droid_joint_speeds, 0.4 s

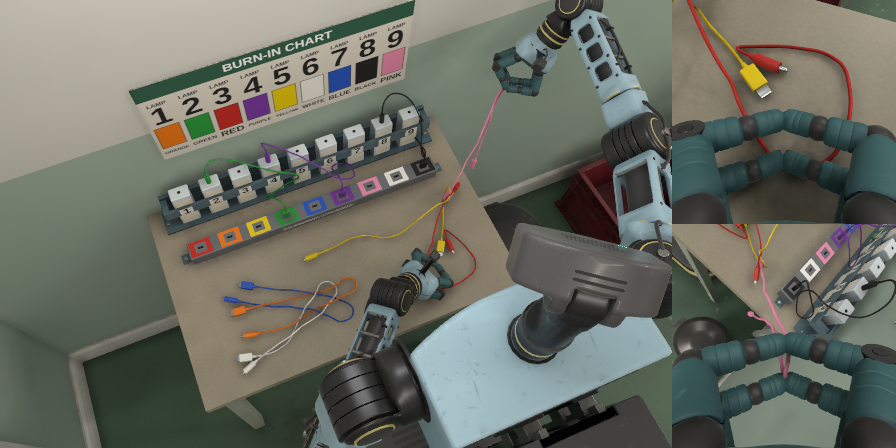R joints 71 37 -45 41 88 -104 -46, 582 -321 1048, -6 54 -84, 70 62 35, 0, tips 19 -4 109, 19 6 110, -19 6 110, -19 -5 109. L joints -8 16 -43 107 28 -48 58, 332 -72 811, 27 -68 -68, -93 -37 0, 0, tips 19 5 109, 19 -6 109, -19 -6 107, -19 5 108. Torso joints 772. Base. Camera -32 303 2125, 39 -14 -91, -37 -93 -1

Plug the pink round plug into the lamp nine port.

[0.03, 0.02, 0.02, 0.02, 0.01, -0.03, 0.03, 1.00, 0.000, 0.000, 0.000, 0.000, 0.000, 0.000, 0.000, 0.000, 0.000, 0.000, 0.000, 0.000, 0.00, 0.00, 0.00, 0.00, 0.00, 0.00, 0.00, 1.00, 0.000, 0.000, 0.000, 0.000, 0.000, 0.000, 0.000, 0.000, 0.000, 0.000, 0.000, 0.000, 0.000, 0.000, 0.000, 0.000]
